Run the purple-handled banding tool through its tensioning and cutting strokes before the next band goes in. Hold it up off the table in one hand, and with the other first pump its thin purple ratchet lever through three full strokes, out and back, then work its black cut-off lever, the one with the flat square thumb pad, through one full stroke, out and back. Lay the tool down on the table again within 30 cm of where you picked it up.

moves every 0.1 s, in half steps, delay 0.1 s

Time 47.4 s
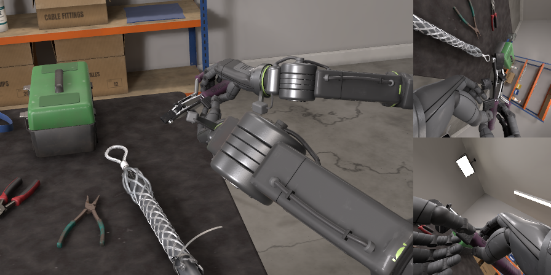C526 R495635564445571544440430538018t513523604i517554605m503553605r490552602l476551591e609633543 L496637552507462592538416463023t513478605i518443605m504443605r490443602l477441592e510605435

L498506470500506500500e466520470
L491514445500512500500e445524449
L487516425500516500500
L476518398502522500500
L467514380502526500500t500502500i500498500m500498500r500497500l500498500
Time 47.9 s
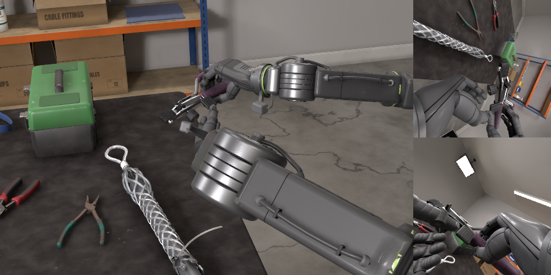C526 R495635564445571544440430538018t513523604i517554605m503553605r490552602l476551591e609633543 L494640542513463592535415460022t513478605i518443605m504443606r490443602l477441592e501608424

L458508365502528500500t500508500i500492500m500492500r500492500l500492500
R502496496 L450500361502528500500t500513500i500487500m500487500r500489500l500487500
R506502492498494498500 L444492360502526502500t500517500i500483500m500483500r500487501l500484499
R511508489496488494500 L440486364502524502500t500518500i500482500m500483500r500484501l500484497
R515518481495480488500 L442482372502522504500t500519499i500484500m500482500r500480500l500486495
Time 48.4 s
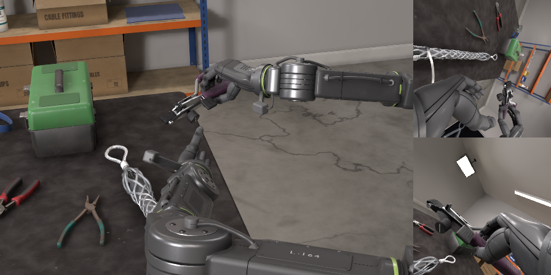C526 R496636564445572542438431537018t513523604i517554605m503553605r490552602l476551591e610633544 L485641517528462588527415455058t512496605i518425606m504425606r490427603l477423591e487624394

R519526477493472484500 L447482387502520502500t500515498i500489499m500485499r500486499l500489495
R524536473491466479500 L455482409502516502500i500493498r500490499
R524542473491460477500 L466486432502512502500i500496499r500495499
R524548475489458475500 L480490459
R522552475489456475500 L491494477
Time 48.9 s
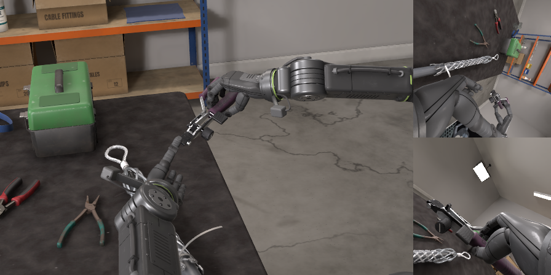C526 R499643559447580528424441526018t513523604i517554605m503553605r490552602l476550591e615631544 L478638500537463585524415452080t512510603i518413605m504411605r490411602l477412586e487635379

R519554477489456475500t501530487i501485494l501500500 L499496490502502500500
R517556479489458475500
R513556481489458475500
R509556481489458475500i499486495
R505556482490458473500
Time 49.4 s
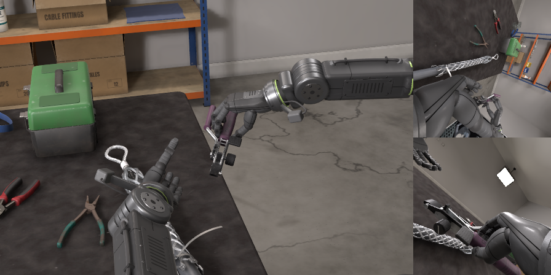C526 R503656555457590508410457505018t513523604i519553605m503553605r490553602l477551591e617626545 L477638499538462584523416452080t512510603i518411604m504411605r490410602l477412586e487636377

R503558482490456473500
R501558482489456475500 L502498498
R499560482489456475500
R495566480489460477500
R491578477491464481500
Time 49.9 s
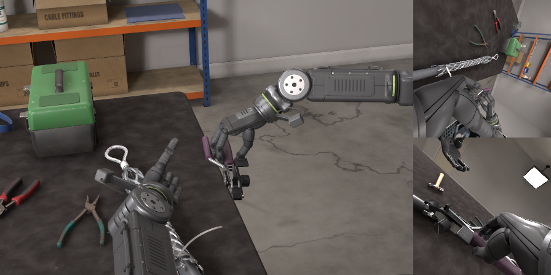C526 R503669552474596492406473480018t513523604i518554605m503553605r490553602l477551591e609630544 L477638499538462584523416452080t512510603i518411604m504411605r490410602l477412586e487636377

R483596477493476488500
R475612476t502530487l499500500
R461612476
R447598475
R437570478502500500500
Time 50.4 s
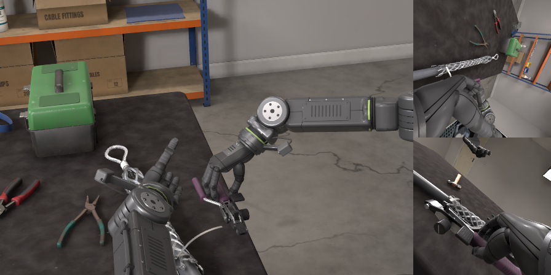C526 R497691547483597485407479469018t513523604i518554605m503553605r490553602l476551591e594643537 L477638499538462584523416452080t512510603i518411604m504411605r490410602l477412586e487636377

R437546480
R455536485
R477532491
R492530496
R500524498
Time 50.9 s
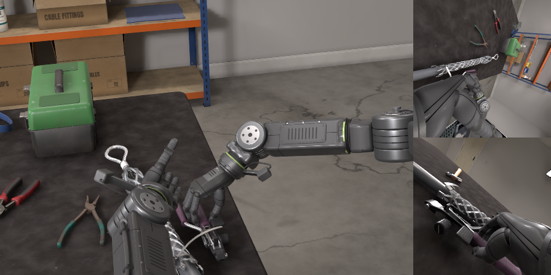C526 R489700544483597485407479468018t513523604i518554605m503553605r490553602l476551591e583647530 L477638499538462584523416452080t512510603i518411604m504411605r490410602l477412586e487636377

R502516498
hold
R502498498
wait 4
R504492498 L504498500
hold
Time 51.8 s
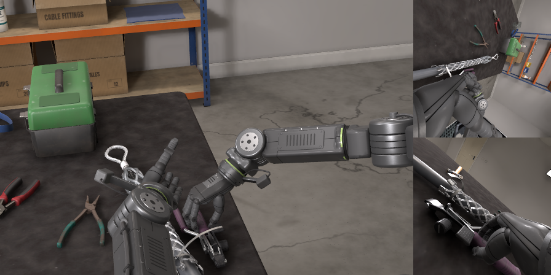C526 R489703544483597486407479469018t513523604i518554605m503553605r490553602l476551591e582649529 L477638499538462584523416452080t512510603i518411604m504411605r490410602l477412586e487636377

hold
L502498500
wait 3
Rt503530487l501499500
hold
hold
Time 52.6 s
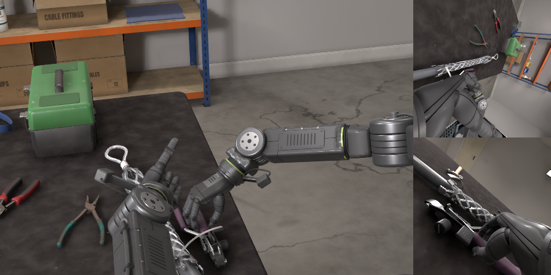C526 R489703545483597486407479469018t513523604i518554605m503553605r490553602l477551591e582648529 L477638499538462584523416452080t512510603i518411604m504411605r490410602l477412586e487637378

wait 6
R502496498t502526490i499487496r500497499
Rt501511497i499495498m500498499r500499500
Rt500499500i500501500m500501500r500501500l500501500
Rt500499500
Rt500499500i500502500m500502500r500502500l500503500
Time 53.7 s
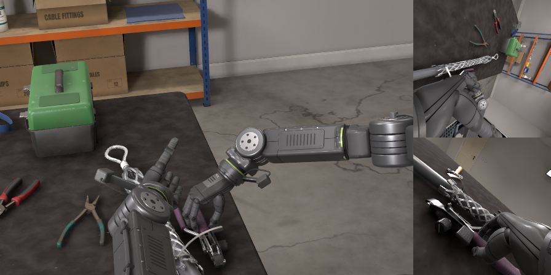C526 R489703545483597486407479469020t513522605i518555605m503554605r490553603l477551591e582648529 L477638499538462584523416452080t512510603i518411604m504411605r490410602l477412586e487637378

Rt500499500i500502500m500503500r500503500l500503500
Rt500496500i500504500m500505500r500505500l500505500
Rt500497500i500503500m500506500r500505500l500507500
Rt499499500l500506500
Rm500505501l500504500
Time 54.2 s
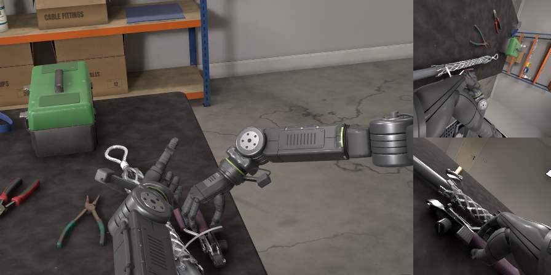C526 R489702545483597486407479469028t513518605i518559606m503559605r490559603l477558591e582648529 L477638499538462584523416452080t512510603i518411604m504411605r490410602l477412586e487637378

hold
R506494498498500506500e504498504
R510488499495500512500i499500500m500499500
R518480501493502520500
R522472501490502525500m500498500
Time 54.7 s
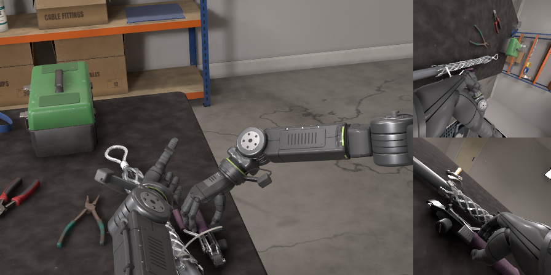C526 R489702545481597485408477469030t512519605i518559606m503562606r490560603l477561591e583648530 L477638499538462584523416451080t512510603i518411604m504411605r490410602l477412586e487637378

R530458506493502524500m500498500
R536444506495502518500t500499500i500502500m500500499r500501499l500503500
R542426507t500493500i500507500m500506500r500507499l500507500
R548410507498500504500t500487500i500512500m500512500r500511500l500513500
R552398509t500483500i500516500m500516501r500514501l500513499
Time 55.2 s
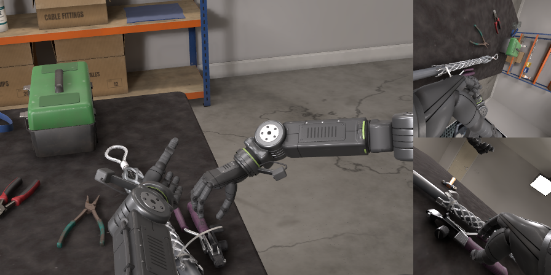C526 R495692546468593481411463472035t512516605i517564606m503563605r490564602l477565592e598647537 L477638499538462584523416451080t512510603i518411604m504411605r490410602l477412586e487637378

R554392509t500482500i500518500m500518500r500517500l500514497e558446532
R550398509t500482499i500518499m500518500r500516500l500513496e553448525
R544412507t500487498m500513499r500515499l500510496e541452521
R536432504l499507497e533468512
R526448504
